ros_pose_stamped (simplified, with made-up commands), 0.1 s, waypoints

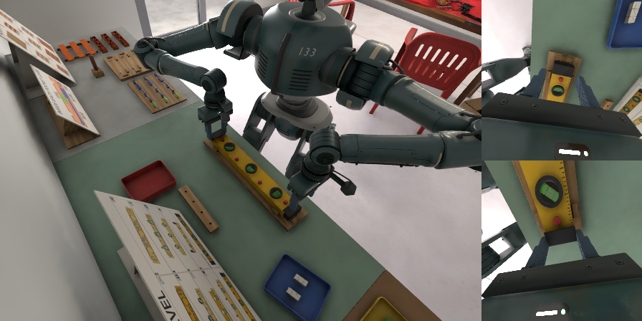R 266 -142 55, 1 2 -100, 97 -26 0, 53. L 359 237 110, 0 0 -100, 97 -25 0, 58. Base. Camera 763 296 707, -53 -35 -77, -59 80 5
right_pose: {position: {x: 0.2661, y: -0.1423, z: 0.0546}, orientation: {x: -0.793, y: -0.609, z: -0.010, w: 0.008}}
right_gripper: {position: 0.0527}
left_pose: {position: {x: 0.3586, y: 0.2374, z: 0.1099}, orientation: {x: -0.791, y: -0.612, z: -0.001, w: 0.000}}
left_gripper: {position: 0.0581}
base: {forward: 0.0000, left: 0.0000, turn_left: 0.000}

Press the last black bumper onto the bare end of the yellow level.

right_pose: {position: {x: 0.2660, y: -0.1423, z: 0.0463}, orientation: {x: -0.794, y: -0.609, z: -0.002, w: 0.003}}
right_gripper: {position: 0.0435}
left_pose: {position: {x: 0.3587, y: 0.2373, z: 0.1090}, orientation: {x: -0.791, y: -0.612, z: -0.001, w: 0.006}}
base: {forward: 0.0000, left: -0.0008, turn_left: 0.000}
